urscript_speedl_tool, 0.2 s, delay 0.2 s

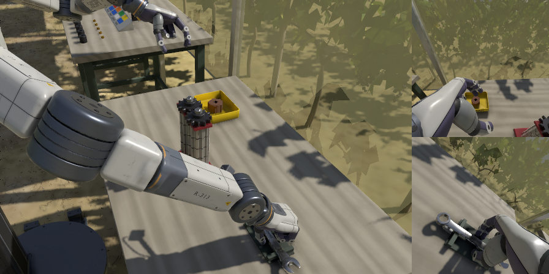R 163 659 475, 0 100 0, 92 0 39, 30, tips 15 24 124, 24 69 125, 6 69 125, -10 40 66, -22 39 60. L -87 385 961, 36 82 -45, -78 0 -62, 69, tips 15 -5 124, 24 -89 126, 6 -89 125, -10 -40 66, -21 -39 59. Base. Camera 677, 1 61 79, 100 -1 0

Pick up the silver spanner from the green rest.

speedl(in_tool([0.000, 0.000, -0.010, 0.00, 0.00, 0.00]), a=5) # right
rq_move(176) # right
set_thumb([0.000, 0.000, 0.000]) # right
set_index([0.000, 0.000, 0.000]) # right
set_middle([0.000, 0.000, 0.000]) # right
set_ring([0.000, 0.000, 0.000]) # right
set_little([0.000, 0.000, 0.000]) # right
speedl(in_tool([0.000, 0.000, 0.000, 0.00, 0.00, 0.00]), a=5) # left
rq_move(73) # left
set_thumb([0.000, 0.000, 0.000]) # left
set_index([0.000, 0.000, 0.000]) # left
set_middle([0.000, 0.000, 0.000]) # left
set_ring([0.000, 0.000, 0.000]) # left
set_little([0.000, 0.000, 0.000]) # left
set_base([0.000, 0.000, 0.00])
